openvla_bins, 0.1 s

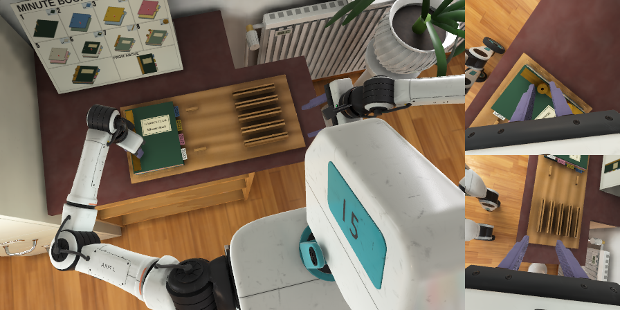R 213 -94 985, -34 12 93, -21 -98 5, 65. L -301 -14 1100, 1 27 96, -87 -48 14, 35. Base. Camera 1913, 0 -26 -96

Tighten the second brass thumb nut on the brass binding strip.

128 128 128 128 128 128 130 128 128 128 129 128 127 0 128 128 128
